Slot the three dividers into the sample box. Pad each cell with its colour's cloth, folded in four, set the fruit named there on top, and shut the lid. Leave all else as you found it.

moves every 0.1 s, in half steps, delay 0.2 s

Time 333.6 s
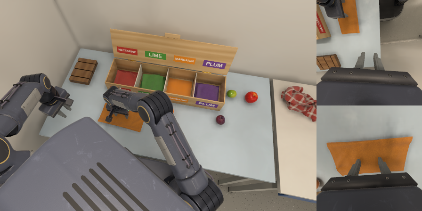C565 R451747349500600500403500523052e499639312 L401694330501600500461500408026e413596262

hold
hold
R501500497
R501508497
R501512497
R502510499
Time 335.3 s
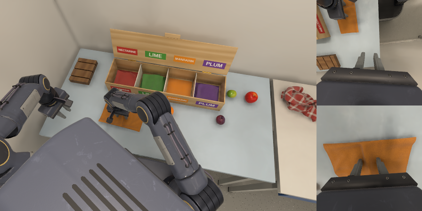C565 R451751349500600500403500523035e498641312 L401694330501600500461500408026e413596262

R502506496500500500490
R502504496500500500490
R502504496500500500490
R502506496500500500492
R502506496500500500493
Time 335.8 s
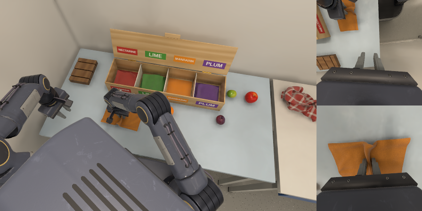C565 R451751349500600500403500523013e498641312 L401694330501600500461500408026e413596262

hold
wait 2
R503504498500500500490
hold
hold
R502506496
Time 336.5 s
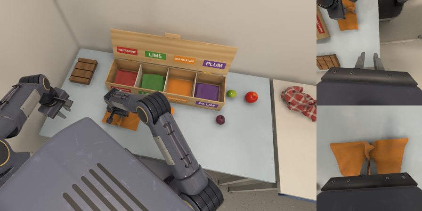C565 R451751349500600500403500524004e498641312 L401694330501600500461500408026e413596262

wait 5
R502504496
hold
hold
R502506496
hold
hold
hold
R502496499
R503490498
R503482498
R502474496
R501466497
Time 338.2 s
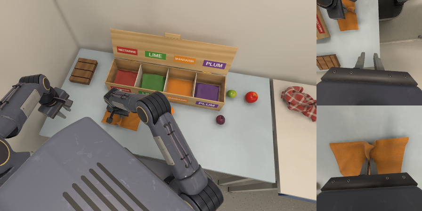C565 R451750349500600500403500524004e499640311 L401694330501600500461500408026e413597262

R501462497
R502458499
R502458499
R502460499
R501460497
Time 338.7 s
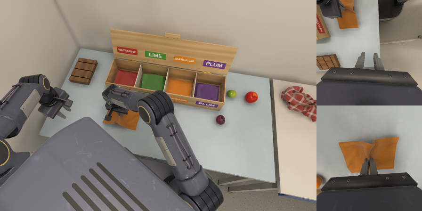C565 R451740349500600500403500524004e501634309 L401694330501600500461500408026e413596262

R501460497
R501460497
R502458499
R503460498
R502460499
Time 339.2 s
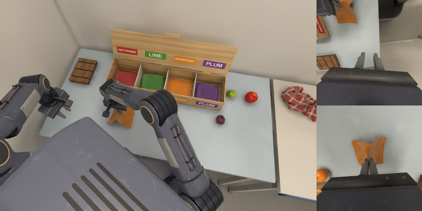C565 R451730349500600500403500523004e503629307 L401694330501600500461500408026e413596262

R501460497
R501460497
R503460498
R502460499
R502460499
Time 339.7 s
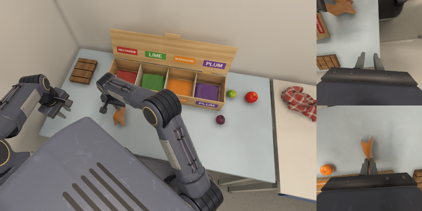C565 R451719349500600500403500523004e505624304 L401694330501600500461500408026e413596262

R502460499
R502460499
R502464496
R501468497
R501476497
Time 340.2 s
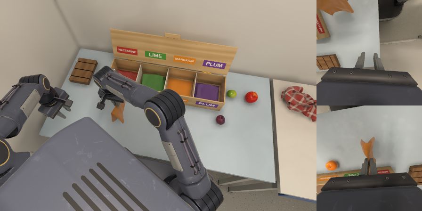C565 R451709350500600500403500524004e507621302 L401694330501600500461500408026e413596262

R501482497
hold
R503496498
hold
hold
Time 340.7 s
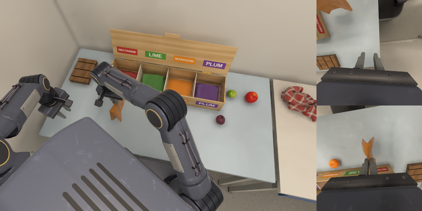C565 R451704349500600500403500523004e507620301 L401694330501600500461500408026e413596262

hold
hold
hold
hold
hold
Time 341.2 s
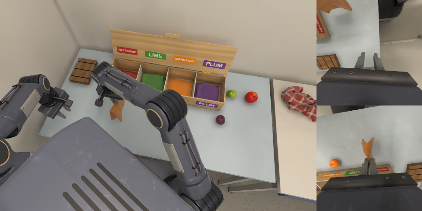C565 R451704349500600500403500524004e508620301 L401694330501600500461500408026e413596262

hold
hold
R507496500
R513492501
R518490502
R523490502500498500500
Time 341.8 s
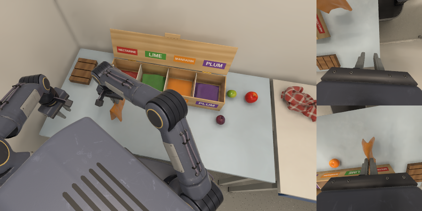C565 R452704350500600500403500523004e508619301 L401694330501600500461500408026e413596262

R527488504
R531486506
R533486506
R536486507
R539484507500498500500
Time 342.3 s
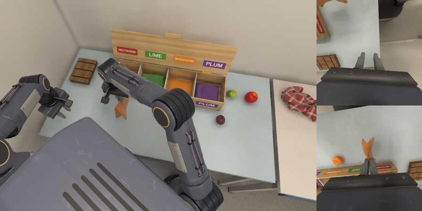C565 R459701351500600500403500523004e513616300 L401694330501600500461500408026e413596262

R541484511
R544484511
R547484512
R547486512500498500500
R545490513
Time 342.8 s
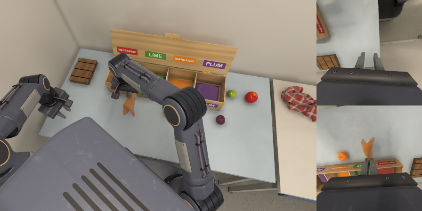C565 R470697355500600500402500522004e521614300 L401694330501600500461500408026e413596262

R546492515
R546492515
R546494515500498500500
R546496515
R546496515
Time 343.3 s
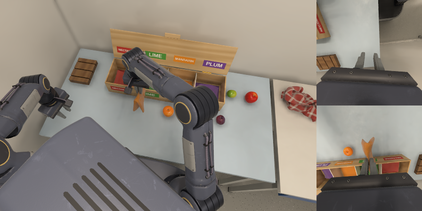C565 R481695359500600500402500521004e526612300 L401694330501600500461500408026e413596262

R544494516
R546494517
R548496518
R547496519
R547496519
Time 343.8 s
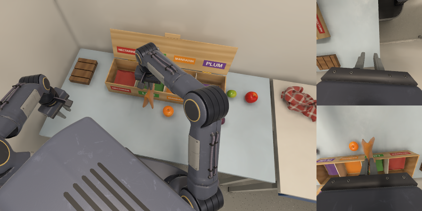C565 R494695364500600499402500520004e534612301 L401694330501600500461500408026e413596262

R544496519
R546496517500498500500e526508509
R547496519
R546498522
R543498521
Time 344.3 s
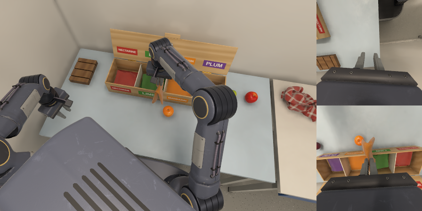C565 R506694370500600499402500519004e540614303 L401694330501600500461500408026e413597262

R543498521
R543498521
R545498523
R542500522
R540500524
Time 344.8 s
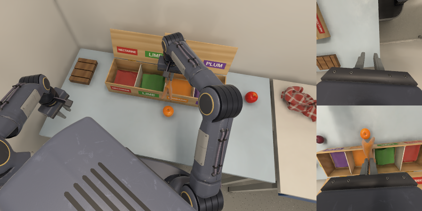C565 R517694377500600499402500519004e544616305 L401694330501600500461500408026e413596262

R538500525
R538500525
R535500522
R532500522
R528500520
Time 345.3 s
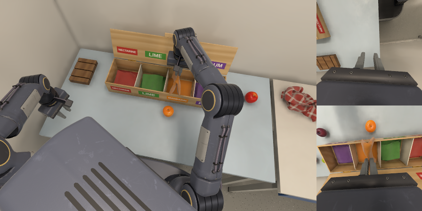C565 R527694384500600499402500519004e547621309 L401694330501600500461500408026e413596262

R526502516
R523500516
R519500514
R515500512
R513500508
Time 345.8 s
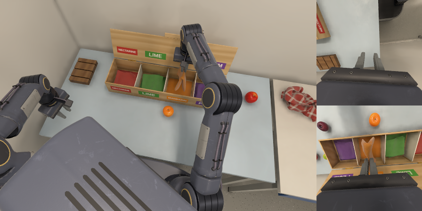C565 R534695389500600499402500519004e548625313 L401694330501600500461500408026e413596262

R509500503
hold
hold
hold
hold
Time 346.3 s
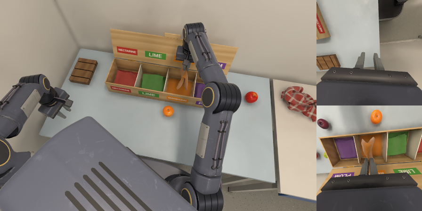C565 R535695390500600499402500519004e548626314 L401694330501600500461500408026e413596262

R499498498
hold
R499498498
hold
hold
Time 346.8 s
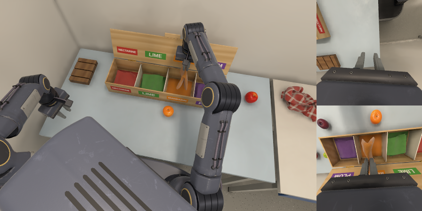C565 R535695391500600499402500519004e548627314 L401694330501600500461500408026e413596262

R501498497
hold
R503502498
R505508497
R508514497
R511516498502498499500
R511520498
R511520498
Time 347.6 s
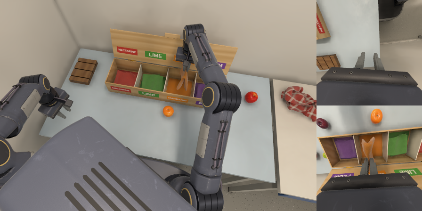C565 R536698391500600500402500519004e549627314 L401694330501600500461500408026e413596262

R511522495
R514522495
R514522495
R511522495
R511522495
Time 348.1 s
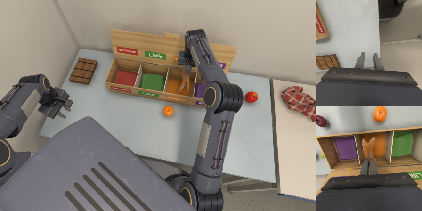C565 R539704390500600500402500519004e551628314 L401694330501600500461500408026e413596262

R514520495
R514520495
R515520494
R517518496
R518516495
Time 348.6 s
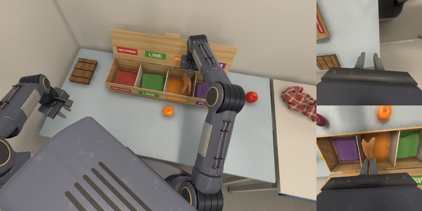C565 R542710390500600500402500519004e553629315 L401694330501600500461500408026e413596262

R520516494
R522516493
R520516494
R518516495
R518518495
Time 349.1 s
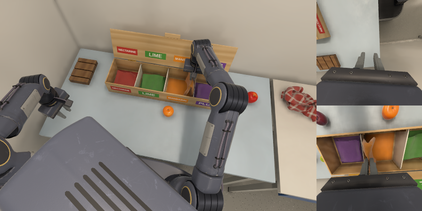C565 R547715389500600500402500519004e555630315 L401694330501600500461500408026e413596262

R518520495
R509522496
R503524498
R494520499
R486514500
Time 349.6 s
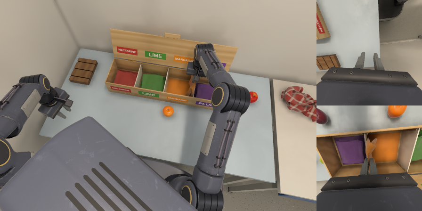C565 R550721388500600500402500519004e557632316 L401694330501600500461500408026e413596262

R477506501
R473504504
R473502504
R475504502
R476504504
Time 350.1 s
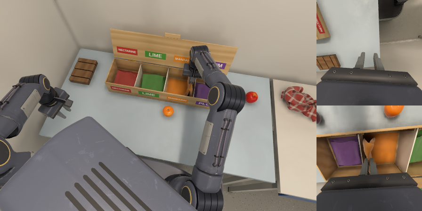C565 R545723389500600500402500519004e554634317 L401694330501600500461500408026e413596262

R478504503
R479506502
R481510501
R486510500
R490506500
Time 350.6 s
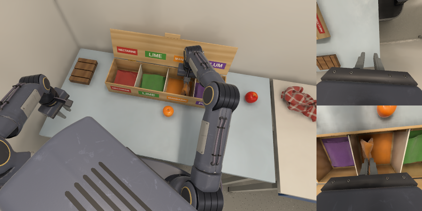C565 R539725390500600500402500519004e551635319 L401694330501600500461500408026e413596262

R497502499
hold
hold
hold
hold
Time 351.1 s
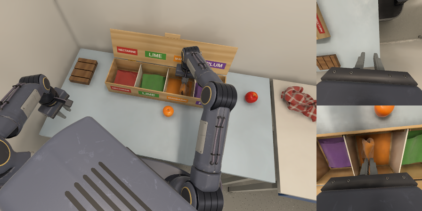C565 R538727391500600500402500519004e550636320 L401694330501600500461500408026e413596262

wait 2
R494502499
R490506500
R484512501
R481514501501500502500
R479514502
R481516501
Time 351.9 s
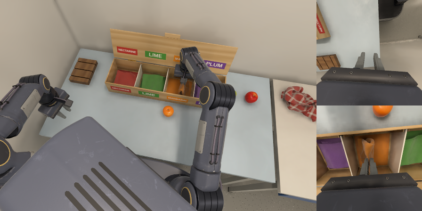C565 R535729391500600500402500519004e548638321 L401694330501600500461500408026e413596262

R482518502
R482516502500502500500
R481516501
R481518501
R484518501
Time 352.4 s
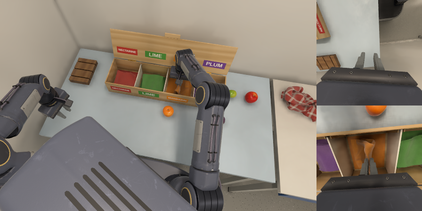C565 R530733392500600500402500519004e545641323 L401694330501600500461500408026e413596262

R484518501
R484518501
R484520501
R487520502
R487520502
